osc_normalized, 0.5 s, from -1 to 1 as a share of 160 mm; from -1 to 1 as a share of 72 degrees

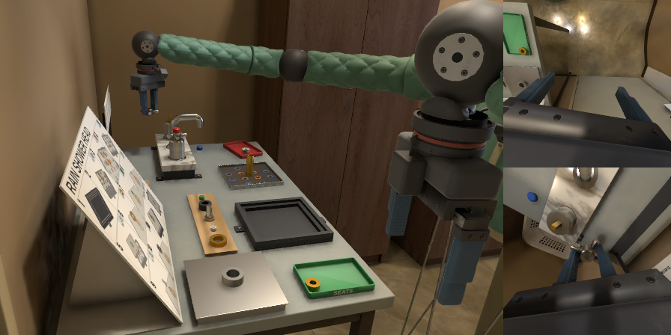R 986 -514 147, 0 0 -100, 57 82 0, 32. L 560 469 252, 0 0 -100, 0 100 0, 110. Base. Camera 784 811 493, -10 -92 -38, -99 9 5

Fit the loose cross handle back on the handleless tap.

[-0.356, -0.014, 0.148, 0.003, -0.004, -0.007, 0.60, -0.002, -0.002, 0.002, 0.000, 0.000, 0.000, -1.00, 0.000, 0.000, 0.001]
